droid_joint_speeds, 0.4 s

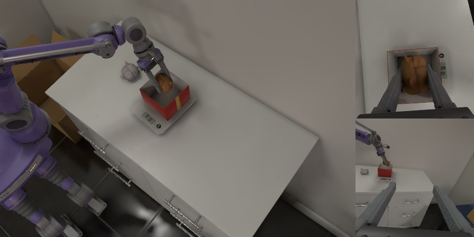R joints 22 -6 87 80 93 74, 409 -95 1205, 28 94 -22, 96 -26 11, 80. L joints 59 12 103 30 75 113, 318 581 967, 41 -3 -91, -6 -100 0, 43. Torso joints 252. Camera 857 143 2013, -35 30 -89, 78 62 -9

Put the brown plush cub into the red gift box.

[0.00, 0.00, 0.00, 0.00, 0.00, 0.00, 0.00, -0.04, 0.08, 0.19, -0.01, -0.02, 0.03, 0.48, 0.000]
